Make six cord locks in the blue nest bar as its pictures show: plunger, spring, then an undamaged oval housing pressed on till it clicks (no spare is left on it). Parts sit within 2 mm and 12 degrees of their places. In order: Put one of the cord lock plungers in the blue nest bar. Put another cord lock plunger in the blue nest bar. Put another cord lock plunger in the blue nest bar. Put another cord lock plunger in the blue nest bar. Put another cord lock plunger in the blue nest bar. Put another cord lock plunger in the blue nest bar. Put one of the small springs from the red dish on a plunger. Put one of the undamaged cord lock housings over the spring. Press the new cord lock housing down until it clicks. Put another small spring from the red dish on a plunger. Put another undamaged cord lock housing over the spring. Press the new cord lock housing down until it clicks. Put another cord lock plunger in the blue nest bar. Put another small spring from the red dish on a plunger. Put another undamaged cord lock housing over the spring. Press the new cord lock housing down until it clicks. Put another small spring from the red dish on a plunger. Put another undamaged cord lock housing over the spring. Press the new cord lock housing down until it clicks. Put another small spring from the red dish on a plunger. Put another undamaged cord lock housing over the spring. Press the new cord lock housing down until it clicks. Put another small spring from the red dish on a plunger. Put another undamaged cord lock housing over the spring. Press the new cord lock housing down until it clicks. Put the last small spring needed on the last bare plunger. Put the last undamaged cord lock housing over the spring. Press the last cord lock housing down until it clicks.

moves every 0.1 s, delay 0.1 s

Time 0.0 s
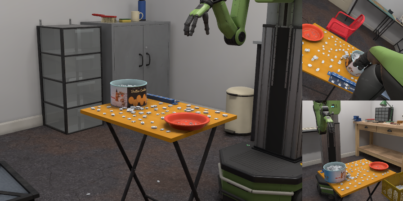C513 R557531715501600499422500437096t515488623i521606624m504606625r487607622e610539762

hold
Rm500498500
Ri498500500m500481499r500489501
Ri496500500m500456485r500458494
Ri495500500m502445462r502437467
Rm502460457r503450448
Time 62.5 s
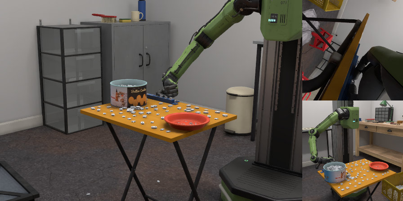C513 R512603695432512427573498432004t517533606i519559608m507545565r490543557e571542767

hold
hold
hold
hold
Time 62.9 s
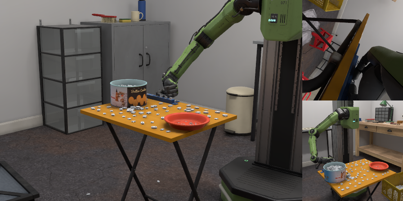C513 R512603695432512427573498432004t517533606i519559608m507545565r490543557e571542767

Rt501502499i500497498
Rt500501500i500499500
Rt500499500i500501500
Rt500497500i500503500
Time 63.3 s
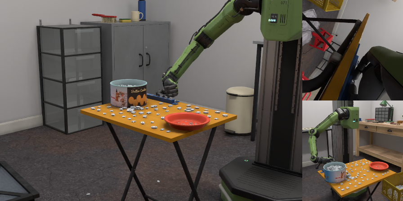C513 R512603695432512427573498432005t517533606i518559608m507545565r490543557e571542767

hold
hold
R500499500i500501500
R501497501499499500500t501499500i500501500
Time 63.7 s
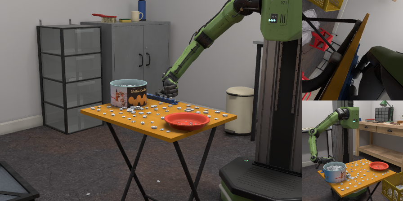C513 R512603695432512427573498432009t517530606i518562608m507545565r490543557e571542767

R502494502499497500500
R502491502500495500500i500501500m500500502r500499501
R501490501500495500500t500501500m500499505r500498504
R501493500m500499507r500499505
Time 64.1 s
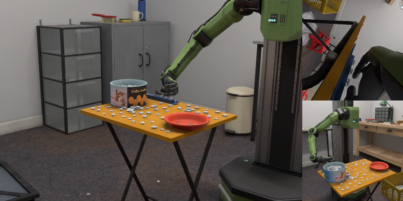C513 R513600695436511424576498436010t518530606i518563608m507545566r490542558e570540767

Rr500499506
Rm500500504
Rr500499503
R500499500m500500502
R500494500r500500501e500495500
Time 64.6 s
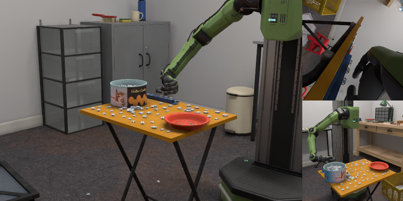C513 R513599695437511423577497437008t518531606i518563608m507544573r490540565e569538767

R500485500e500486500
R500477500e499478500
R500472501e498475500
R501471501e497475500
